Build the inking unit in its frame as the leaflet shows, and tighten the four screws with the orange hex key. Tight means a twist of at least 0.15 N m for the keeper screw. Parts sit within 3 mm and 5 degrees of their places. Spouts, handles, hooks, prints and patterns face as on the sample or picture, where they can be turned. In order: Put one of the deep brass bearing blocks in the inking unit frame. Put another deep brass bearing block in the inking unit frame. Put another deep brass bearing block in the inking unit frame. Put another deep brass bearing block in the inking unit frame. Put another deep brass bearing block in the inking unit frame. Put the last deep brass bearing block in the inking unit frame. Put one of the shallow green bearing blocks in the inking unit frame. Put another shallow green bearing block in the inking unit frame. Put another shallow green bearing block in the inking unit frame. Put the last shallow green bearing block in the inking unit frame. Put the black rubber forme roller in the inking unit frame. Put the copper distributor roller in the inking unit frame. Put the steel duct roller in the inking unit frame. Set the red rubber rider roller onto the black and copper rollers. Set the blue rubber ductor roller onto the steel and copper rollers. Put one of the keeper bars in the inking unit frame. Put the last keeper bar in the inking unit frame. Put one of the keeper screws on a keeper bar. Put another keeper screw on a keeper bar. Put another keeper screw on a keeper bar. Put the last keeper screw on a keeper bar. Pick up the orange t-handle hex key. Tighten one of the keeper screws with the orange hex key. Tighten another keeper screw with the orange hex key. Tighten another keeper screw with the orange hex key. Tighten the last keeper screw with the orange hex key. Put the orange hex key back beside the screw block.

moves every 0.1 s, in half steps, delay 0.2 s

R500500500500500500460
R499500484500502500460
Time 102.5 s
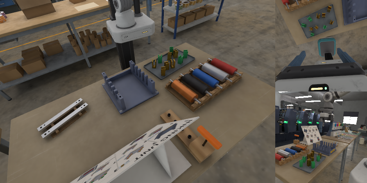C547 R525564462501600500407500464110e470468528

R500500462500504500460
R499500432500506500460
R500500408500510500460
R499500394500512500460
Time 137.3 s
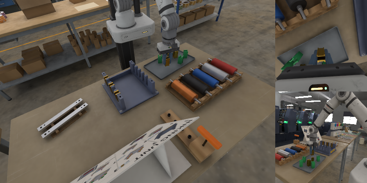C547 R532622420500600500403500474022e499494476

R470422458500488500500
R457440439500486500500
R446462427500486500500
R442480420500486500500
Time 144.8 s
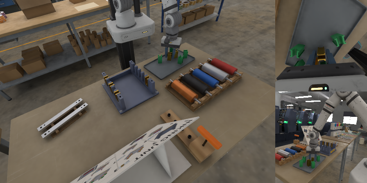C547 R540634444500600500407500537033e509495481

R500498500500500500467
hold
hold
hold
hold
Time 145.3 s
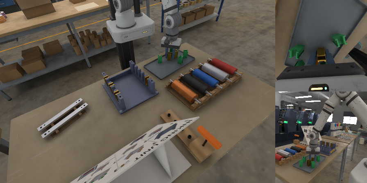C547 R540634444500600500407500537022e509495481

hold
R499496502
R499478502
R500456500
R497440501
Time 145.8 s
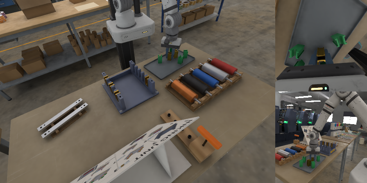C547 R540632444500600500407500537022e508494482

R496428498500498500500
R491416491500486500500
R482412482500474500500
R466424462500468500500
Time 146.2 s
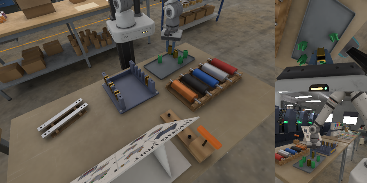C547 R539617443500600500406500533022e502486490

R449444442500464500500
R437466429502464501500
R431482424500464500500
R430494423500464500500
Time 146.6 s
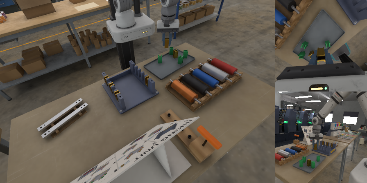C547 R529604432500600500400500507022e492482491

R430500423500464500500
R430500421500464500500
R431500424499462502500
R431500424499462502500
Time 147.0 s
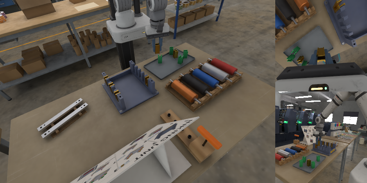C547 R514603415501600501402501480022e486485482

R432500427500464500500
R440498433498470499500
R451498447498476499500
R468498466499482502500
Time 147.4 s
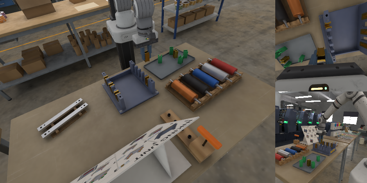C547 R499603399501600500411501455022e480490473

R482498479499490502500
R491500491
R497500496500498500500
R498498499
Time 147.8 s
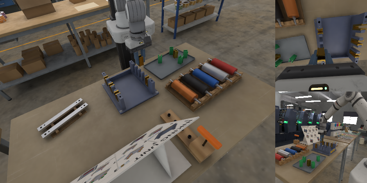C547 R494603393500600500415500447022e478493470

hold
hold
hold
R502516501
R500532500
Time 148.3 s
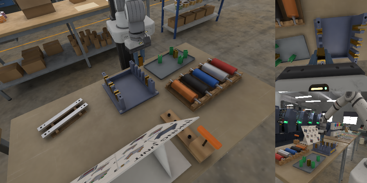C547 R494603393500600500415500447022e478493470

R500534500
R499528502
R501520503
R500516500
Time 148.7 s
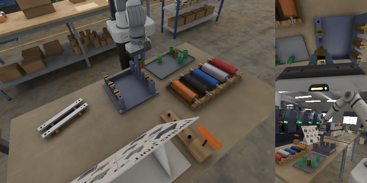C547 R494609393500600500415500447022e479495467

R500516500
R500520500
R500532500
R500540500
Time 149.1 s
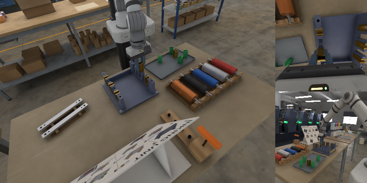C547 R494614393500600500415500447022e479497465

R500540500
R500534500
R500524500
R500516500
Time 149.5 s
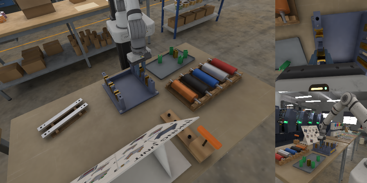C547 R494622393500600500415500447022e480501461

hold
hold
R500502500
hold
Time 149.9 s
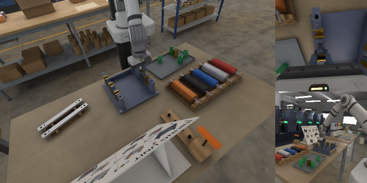C547 R494625393500600500415500447022e480502460

R500502500500500500511
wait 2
R500500500
R500494500
R500476500
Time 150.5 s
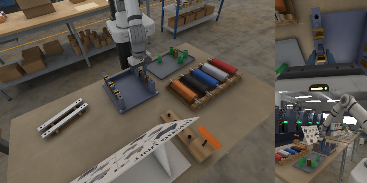C547 R494625393500600500415500447033e480502460

R500456500
R503434504500502500500
R508422511500504500500
R529426531500506500500
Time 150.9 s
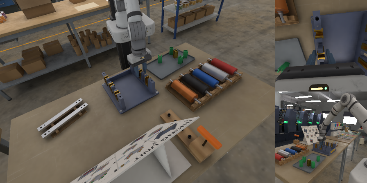C547 R494619393500600500415500447033e480498464

R551442553500508500500
R566468568500508500500
R574490574500508500500
R578500576500510500500
